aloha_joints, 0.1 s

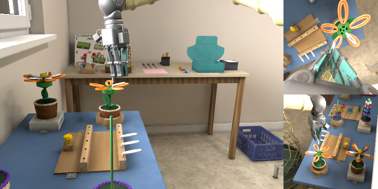R joints 122 52 53 107 115 76 76, 690 -278 210, -12 9 -99, -52 -85 -2, 11. Torso joints 626. Camera 516 585 377, 10 -96 -27, -99 -11 2
[2.132, 0.906, 0.921, 1.869, 2.003, 1.320, 1.323, 0.10, 0.626]

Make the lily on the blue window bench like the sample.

[2.121, 0.920, 0.897, 1.824, 2.005, 1.305, 1.382, 0.00, 0.626]
